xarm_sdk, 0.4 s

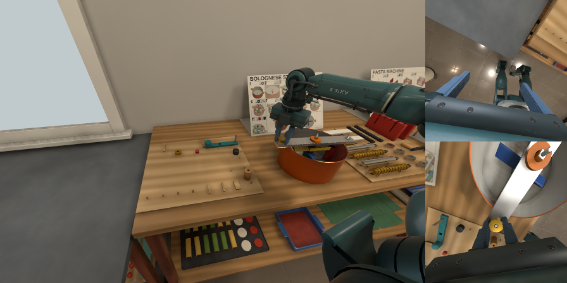R 451 -465 136, 0 0 -100, -92 -39 0, 26. L 291 248 310, 0 0 -100, 0 -100 0, 110. Base. Head -24 36. Camera 110 -36 478, 74 -33 -59, -41 -91 0
right.set_servo_cartesian([451.3, -465.4, 135.6, 179.9, 0.2, -66.8])
right.set_gripper_position(201)
left.set_servo_cartesian([290.9, 248.3, 310.3, 180.0, 0.0, 0.0])
left.set_gripper_position(850)
base.move(0.0, 0.0, 0.0)
head.move(-24.0, 36.1)

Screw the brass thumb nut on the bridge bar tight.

right.set_servo_cartesian([451.2, -465.7, 135.5, 179.4, 0.1, -67.6])
right.set_gripper_position(317)
left.set_servo_cartesian([290.7, 248.3, 310.4, 180.0, 0.0, 0.0])
base.move(0.0, -0.1, 0.0)
head.move(-24.1, 36.1)
